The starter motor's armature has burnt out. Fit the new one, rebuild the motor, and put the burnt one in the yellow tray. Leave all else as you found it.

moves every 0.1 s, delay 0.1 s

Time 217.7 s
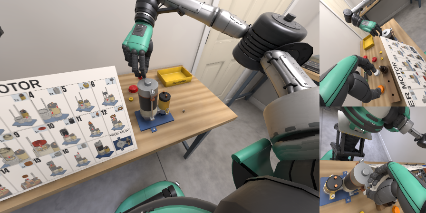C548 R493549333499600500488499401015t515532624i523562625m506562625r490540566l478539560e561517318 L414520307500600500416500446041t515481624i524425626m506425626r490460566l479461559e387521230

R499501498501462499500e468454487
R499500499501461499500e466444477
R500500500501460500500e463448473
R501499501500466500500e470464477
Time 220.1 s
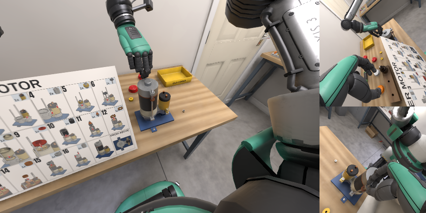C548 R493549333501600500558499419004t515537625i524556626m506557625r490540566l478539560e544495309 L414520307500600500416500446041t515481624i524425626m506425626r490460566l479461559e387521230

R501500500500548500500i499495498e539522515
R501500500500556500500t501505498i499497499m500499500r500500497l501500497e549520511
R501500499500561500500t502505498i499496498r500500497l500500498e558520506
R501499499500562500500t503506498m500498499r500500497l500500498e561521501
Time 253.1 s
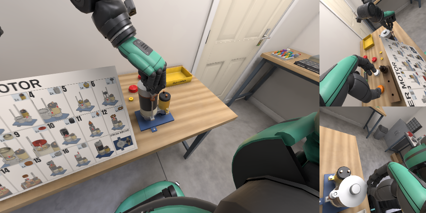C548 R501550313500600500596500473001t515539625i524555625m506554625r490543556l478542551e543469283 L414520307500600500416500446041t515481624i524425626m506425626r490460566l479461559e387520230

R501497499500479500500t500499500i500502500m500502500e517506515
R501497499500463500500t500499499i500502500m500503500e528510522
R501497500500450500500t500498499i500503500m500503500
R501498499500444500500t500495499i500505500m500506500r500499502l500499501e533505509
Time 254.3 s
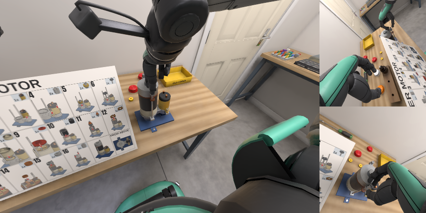C548 R502549312500600500476500597016t515531624i524562625m506562625r490540565l478539557e590492298 L414520307500600500416500446041t515481624i524425626m506425626r490460566l479461559e387520229

R501500501500445500500l500500502
R501500502500446500500
R500500502500447501500
R500500502499447501500l501500501
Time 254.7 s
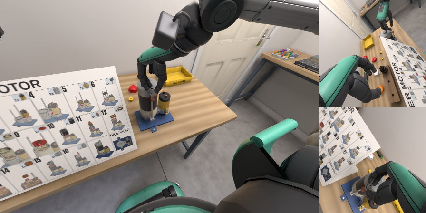C548 R502549312501600501409500541016t515531624i524562625m506562625r490541566l478539559e608512295 L414520307500600500416500446041t515481624i524425626m506425626r490460566l479461559e387520229

R500500502499448501500
R499500502499447501500
R499500501499444500500
R499500500499442500500
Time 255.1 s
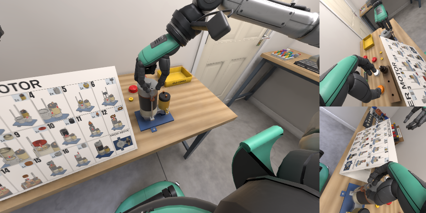C548 R502549313500600500406500465016t515531624i524562625m506562625r490541566l479539560e602515301 L414520307500600500416500446041t515481624i524425626m506425626r490460566l479461559e387520229

R498500500500441500500e460496527
R498500500500442500500
R498500499500442500500e452496523
R498500499500442500500
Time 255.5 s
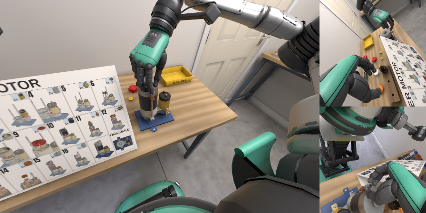C548 R502548313499600500465500406016t515531624i524562625m506562625r490541566l479539560e585513312 L414520307500600500416500446041t515481624i524425626m506425626r490460566l479461559e387520229

R499501499500441500500e450492514
R499503499500441499500e454491509
R499502499501442499500e459476500
R500502499501455499500e471466492
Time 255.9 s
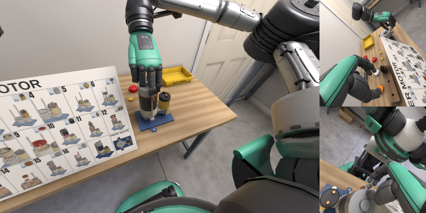C548 R501550313499600499547500412016t515531624i524562625m506562625r490541566l479539560e566509315 L414520307500600500416500446041t515481624i524425626m506425626r490460566l479461559e387520229

R501499500501477499500
hold
hold
hold
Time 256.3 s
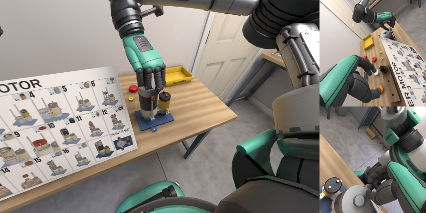C548 R501549313500600500564500423016t515531624i524562625m506562625r490541566l479539560e563503314 L414520307500600500416500446041t515481624i524425626m506425626r490460566l479461559e387520230

hold
R499500499t500502500i500497500m500498500
R499500499500501500500t500504500i500495500m500496500
Ri499495500
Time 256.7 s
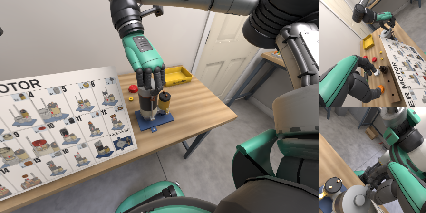C548 R501549313500600500563500423012t515533624i524560626m506560625r490541566l479539560e562503314 L414520307500600500416500446041t515481624i524425626m506425626r490460566l479461559e387520230

R501500500500501500500t500504500i499494500m500496500
R501500500500502500500t500503500i500496500m500496500
R500500500500505500500t500503500i500500499m500496500e502496498
R500500500500519500500t500499500m500495500e509497498
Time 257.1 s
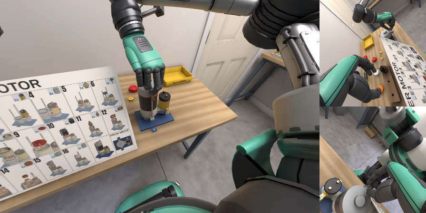C548 R501549313500600500560500420005t515536624i524557626m506556625r490541566l479539560e563503313 L414520307500600500416500446041t515481624i524425626m506425626r490460566l479461559e387520229

R500499500500535500500t500501500i499496499m500500499
R501499501500549500500t500506498i499493499m500499499r500500498l500500498e531501495
R502500501500556500500t500505498i499494499r500500497
R501500500500560500500l500500497e548502486
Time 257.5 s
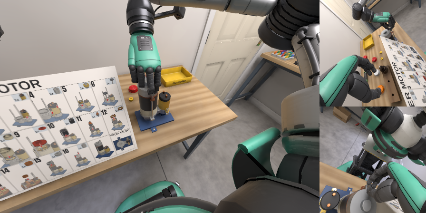C548 R501549313500600500500500400002t515538624i524555626m507555625r490540564l479539558e575503311 L414520307500600500416500446041t515481624i524425626m506425626r490460566l479461559e387520229

R500499500500561500500t501504499i499495499m500498499r500500497e552508483
R501499500500561500500t502506499r500500497l500500498
R501500500500560501500t502507498i499494498m499497499r500500497l501501498
R501500500500559501500t502508498r500500497l501501498e543508472
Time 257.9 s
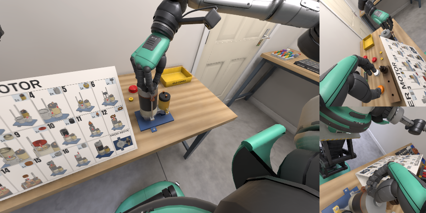C548 R502550313501600500430501429002t515538624i524555626m507554624r490540561l479540556e591506306 L414520307500600500416500446041t515481624i524425626m506425626r490460566l479461559e387520230

R500499500500558500500t502509497i498493497m499496498l500501498
R500499499500554500500m500497498r500501497l500500498e525500476
R499499499500549501500t502509497m500497498l500500498
R499499499500547501500m500497499l500501498e509500490
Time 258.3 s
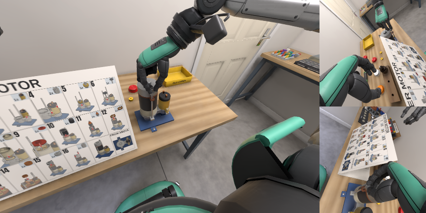C548 R502550312500600500401500511000t515538624i524554625m506553624r490541558l479540553e608507293 L414520307500600500416500446041t515481624i524425626m506425626r490460566l479461559e387520230

R499499499500548500500e500500500
R499499499500549499500t502510497r499501499l500501499e491493507
R499499499499551499500e479481511
R499499499500554499500
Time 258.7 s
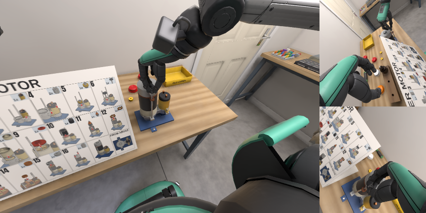C548 R502550312500600500432500573000t515538624i524554625m506553624r490542556l478542551e605505294 L414520307500600500416500446041t515481624i524425626m506425626r490460566l479461559e387520229

R499499499500557499500
R498500499500560499500e442452508
R498500499500561499500
R499500499500562498500e435464502
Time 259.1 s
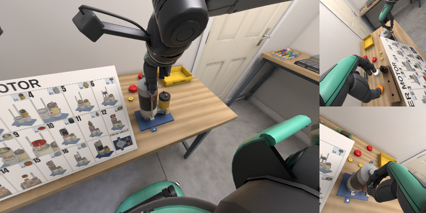C548 R502550312499600500510500600000t515539624i524554625m506553624r490542556l478542551e584487298 L414520307500600500416500446041t515481624i524425626m506425626r490460566l479461559e387520230

R499500500499562498500e438473499
R499500500499562498500e444479495
R500500500499561499500
R500500500499561499500e462497500
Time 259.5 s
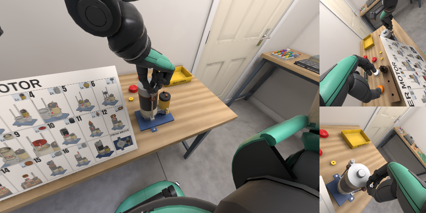C548 R502550312499600501584500555000t515538624i524554625m506553624r490542556l478542551e562478297 L414520307500600500416500446041t515481624i524425626m506425626r490460566l479461559e387520230

R500500500498558498500e467494494
R500501499498553498500e460477469
R499500500499546499500e456470453
R499499500500528500500e470482466
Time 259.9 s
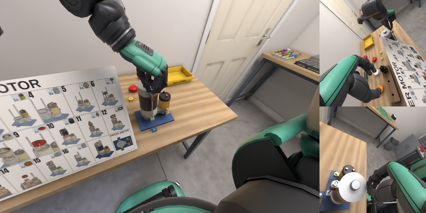C548 R502550312501600500598499481000t514538624i524553625m506553624r490542556l478542551e546471286 L414520307500600500416500446041t515481624i524425626m506425626r490460566l479461559e387520229

hold
Rt503508497m500498499r500501499
R500499500499500500500t503506498i498495498
Rt502505499i499497499m500499500r500501500
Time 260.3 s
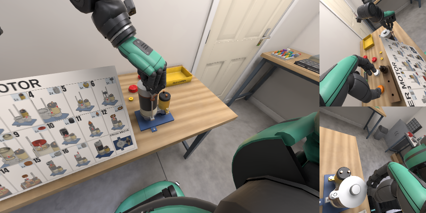C548 R502550312500600500596500472000t515538624i524553625m506553624r490543556l478542551e543469283 L414520307500600500416500446041t515481624i524425626m506425626r490460566l479461559e387520229

Rt501502500i500499500r500499500
R500499499500497500500t499500500i500501500m500501500
R500499499500489500500t500499500i500501500e507502506
R500498499499478500500t500498500i500502500m500502500e517506516
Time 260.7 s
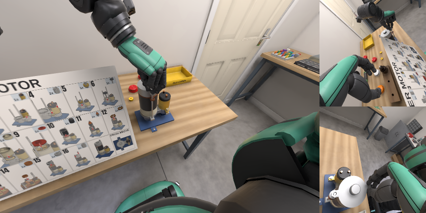C548 R502550312501600500598500479003t514537624i524555626m506554625r490542556l478542551e545470283 L414520307500600500416500446041t515481624i524425626m506425626r490460566l479461559e387520230

R501498499499462500500t500498500i500502500m500503500e528510522
R501497499500449501500t500495500i500506499m500506500r500499502l500499501
R501498499501444501500m500506500r500499506l501498503e534505509
R500498498501443500500i500504500l500499503e540510511
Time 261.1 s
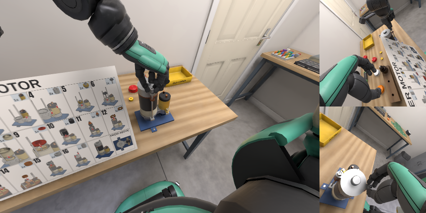C548 R502549312500600500590500544012t514532624i524560625m506560625r490541558l478541553e557473290 L414520307500600500416500446041t515481624i524425626m506425626r490460566l479461559e387520229

R500499499500442500500t501499500m501502501l501499505e546520518
R501500500500442500500r500500502e552527519
R501499501500443501500r500500502l501499504e557534516
R501500500501443501500r500500502
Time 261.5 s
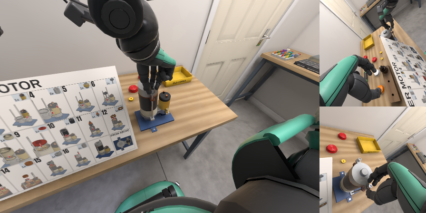C548 R502549312500600499526501597015t515531624i524562625m507562625r490541563l479539558e578483297 L414520307500600500416500446041t515481624i524425626m506425626r490460566l479461559e387520229

R501500500501443501500r500500502l500500502
R501499500500443500500r500500502l500500501e557544495
R501500501500443500500
R501500501500444501500
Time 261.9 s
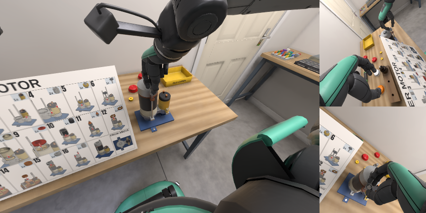C548 R502549312501600500446501584015t515531624i524562625m507562625r490540565l479539559e601502296 L414520307500600500416500446041t515481624i524425626m506425626r490460566l479461559e387520230

R501500502500446501500e526534492
R500500502500448501500
R499500502500448501500
R499500502499448501500
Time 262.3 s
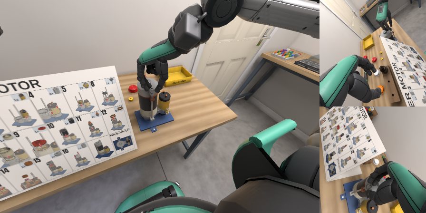C548 R502549312500600501402500521015t515531624i524562625m507562625r490541566l479539559e608513295 L414520307500600500416500446041t515481624i524425626m506425626r490460566l479461559e387520230

R499500502499446500500
R499500501499443500500
R499500500499442500500
R499500500500442501500
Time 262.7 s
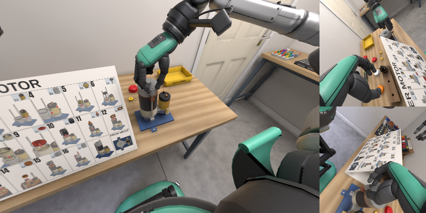C548 R502549313500600500417500444015t515531624i524562625m507562625r490541566l479539559e598514304 L414520307500600500416500446041t515481624i524425626m506425626r490460566l479461559e387520229

R498500500500442501500e455498526
R498500499500442500500
R499500499500441499500e449495519
R499501499500441499500e451491513
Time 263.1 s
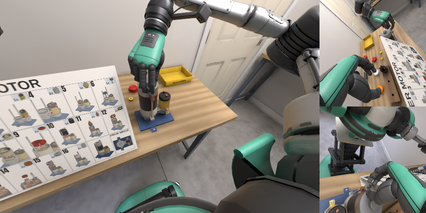C548 R502548312499600499488499401015t515531624i524562625m507562625r490541566l479539559e579513314 L414520307500600500416500446041t515481624i524425626m506425626r490460566l479461559e387520229

R499502499501442499500e453491509
R499502499501442500500e460475499
R500502500501456499500e472467492
R501500500501479499500
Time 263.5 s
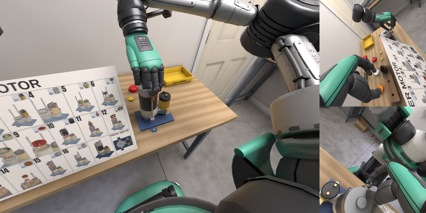C548 R501549312500600499560500420015t515531624i524562625m507562625r490541566l479539559e563505314 L414520307500600500416500446041t515481624i524425626m506425626r490460566l479461559e387520229

hold
hold
hold
hold
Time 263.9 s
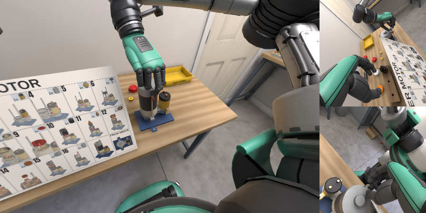C548 R501549312500600499564499423015t515531624i524562625m507562625r490541566l479539559e562503314 L414520307500600500416500446041t515481624i524425626m506425626r490460566l479461559e387520229

Rt500503500i499496500m500496500
R500499499500501500500t500505500i499495500m500494500
R500499500t500505500i500495500m500494500
R500500500500502500500t500505500i500494500m500494500
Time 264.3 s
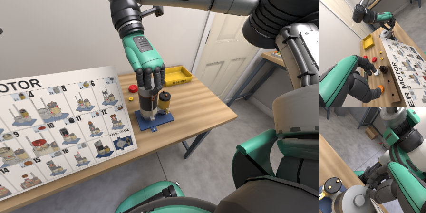C548 R501549312500600499563499423007t515535624i524558626m507557626r490541566l479539559e563503314 L414520307500600500416500446041t515481624i524425626m506425626r490460566l479461559e387520230

R500500500t500505500i500494500m500494500
R500500500500505500500t500502499i499498499m500498499e501497499
R500500500500519500500t500506498i499497498m499498498r500500499l500500499e509497498
R501500501501535500500t501510496i498495497m499498497r500500497l500500497
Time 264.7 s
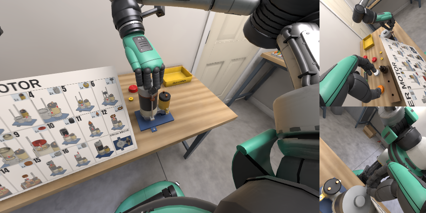C548 R501550313500600500553500415003t515537624i524556626m506553625r490541565l479539559e564503313 L414520307500600500416500446041t515481624i524425626m506425626r490460566l479461559e387520230

R501499501500548500500l501500497e531501495
R501499500500557500500t501506498m500499500r500500497
R501499499500560500500r500500497l501501498e549501485
R501499499500561500500l500500498
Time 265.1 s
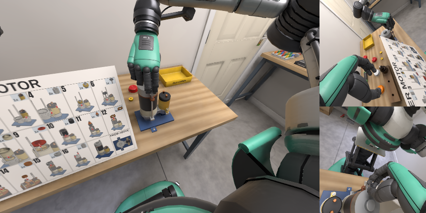C548 R502550313500600500478500402001t514539624i524556625m506553625r490540562l479539556e580503309 L414520307500600500416500446041t515481624i524425626m506425626r490460566l479461559e387520229

R500499499500561500500t502506498r500500497l500500498
R500499500500560501500t502508497i499494498l500500498
R501499500500559501500t502509497m500498499r500501497l500501498
R500499499500558501500t502509497l500501498
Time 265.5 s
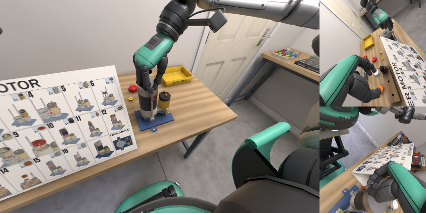C548 R502550313500600500411501455000t515539623i524556625m506553625r490541559l479540553e600507299 L414520307500600500416500446041t515481624i524425626m506425626r490460566l479461559e387520230

R499498499500554500500i498493497l500501498
R499498499500550500500t502509497i498493498r500501499
R499499499500547500500l500501499
R499499499500548500500e501496498
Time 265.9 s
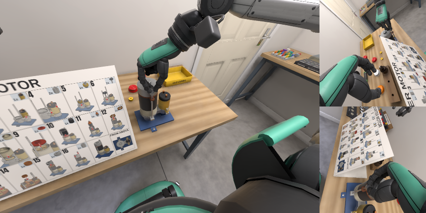C548 R502550312500600500404500528000t515538624i524555625m506552625r490542557l478541551e608507292 L414520307500600500416500446041t515481624i524425626m506425626r490460566l479461559e387520229

R499499499500549500500t502510497r499501499e491492506
R499499499500551500500e480484512
R499499499500554499500
R498499499499557499500
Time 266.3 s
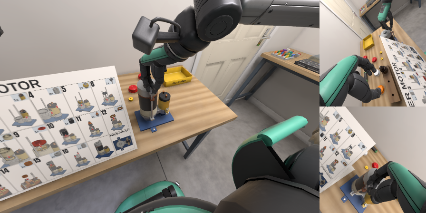C548 R502550312499600500448500585000t514539624i524555626m506553625r490543556l478542551e601501296 L414520307500600500416500446041t515481624i524425626m506425626r490460566l479461559e387520229

R498499499499559499500e442451507
R498499499500561499500
R499499500500562498500e434463501
R499500500499562498500e438472498
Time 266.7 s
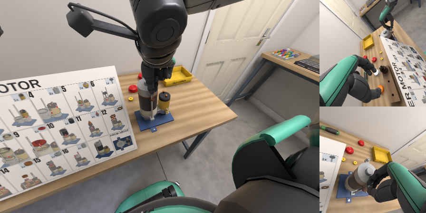C548 R502550312499600500532500595000t514539624i524555626m506553625r490543556l478542551e577484298 L414520307500600500416500446041t515481624i524425626m506425626r490460566l479461559e387520230

R499500500499562498500e444480495
R500500500499562498500
R500500501499561498500e461497501
R500500500499558498500e466492493
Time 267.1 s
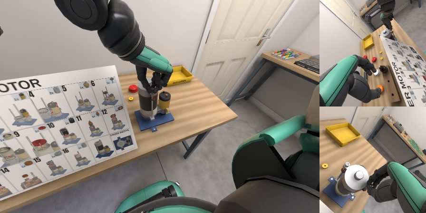C548 R502550312499600501589500545000t514539624i524555626m506553625r490543556l478542551e562479297 L414520307500600500416500446041t515481624i524425626m506425626r490460566l479461559e387520230

R500500499499554498500e460475466
R500499500499546499500e456470452
R499498500500527500500e471482466
R499499500500510501500
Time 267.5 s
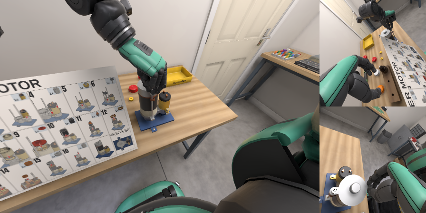C548 R502550313501600501596499474000t514539624i524555626m506553625r490543556l478542551e544470283 L414520307500600500416500446041t515481624i524425626m506425626r490460566l479461559e387520230

Ri499493497m500497499
R500499500t502507498i499494498m500498500
Rt502505499i499496499m500499500
Rt500501500i499500500m500500499
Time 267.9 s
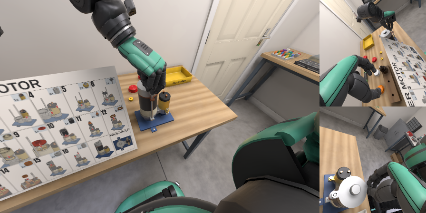C548 R501550312500600500596500472000t514538624i524554625m506553625r490543556l478542551e543469283 L414520307500600500416500446041t515481624i524425626m506425626r490460566l479461559e387520230

R500499500499496500500t500499500i499501500m500501500
R501499499499488500500i500502500m500501500e508502507
R501498499500476500500t500498500i500502500m500502500e519507517
R501498499500461500500t500498500i500502500m500503500e528510521
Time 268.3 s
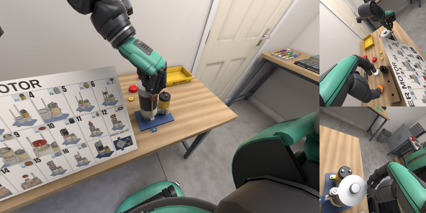C548 R502550312500600500599500490005t514536624i524557626m506555625r490543556l478542551e547471286 L414520307500600500416500446041t515481624i524425626m506425626r490460566l479461559e387520229

R501497499500449500500t500495500i500505500m500508500r500499502l500499501
R500498499500443500500m500508500r500499504l501497503e535506509
R500498498501442501500t501497500m500505500l501498505e541511513
R501499499501442501500m500501500r500499506l501499503e548520518
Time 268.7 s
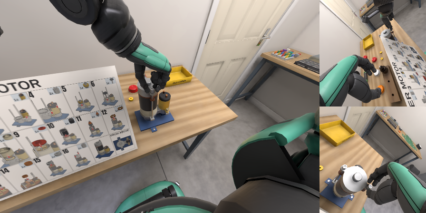C548 R502549312500600500577500564016t514532624i524562626m506563625r490541560l479539554e562474292 L414520307500600500416500446041t515481624i524425626m506425626r490460566l479461559e387520230

R501499500500443500500l500500502e552527518
R501500500500443500500r500499505l500500502e556535515
R501500501501443501500r500500502
R501499501501442501500r500500502l501500502
